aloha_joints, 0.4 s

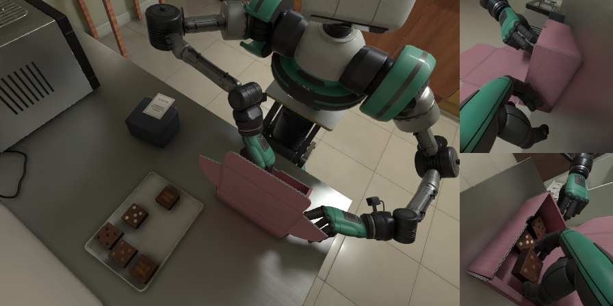R joints 102 41 -88 122 80 -58 -16, 430 13 975, 40 -10 -91, -4 99 -12, 43, tips 15 18 124, 24 77 125, 6 76 125, -10 42 57, -22 41 52. L joints -8 51 16 122 107 -51 -88, 460 223 935, 63 -33 -70, -4 89 -46, 30, tips 15 -24 124, 24 -69 125, 6 -69 125, -10 -40 66, -22 -39 60. Torso joints 224. Base. Camera 731 106 1586, -45 -24 -86, -58 81 8
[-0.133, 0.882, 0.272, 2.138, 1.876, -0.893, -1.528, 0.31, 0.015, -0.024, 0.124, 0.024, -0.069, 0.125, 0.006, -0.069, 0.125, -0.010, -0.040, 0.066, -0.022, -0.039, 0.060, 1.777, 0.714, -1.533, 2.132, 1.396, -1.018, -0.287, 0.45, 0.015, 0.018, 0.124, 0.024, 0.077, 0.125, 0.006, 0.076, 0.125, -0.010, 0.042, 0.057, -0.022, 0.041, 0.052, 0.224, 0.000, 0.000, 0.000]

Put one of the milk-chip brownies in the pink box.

[-0.131, 0.881, 0.270, 2.137, 1.876, -0.893, -1.529, 0.31, 0.015, -0.024, 0.124, 0.024, -0.069, 0.125, 0.006, -0.069, 0.125, -0.010, -0.040, 0.066, -0.021, -0.039, 0.060, 1.680, 0.724, -1.586, 2.137, 1.269, -0.933, -0.268, 0.29, 0.016, 0.024, 0.123, 0.024, 0.073, 0.125, 0.006, 0.073, 0.125, -0.010, 0.042, 0.057, -0.021, 0.041, 0.052, 0.224, 0.000, 0.000, 0.000]
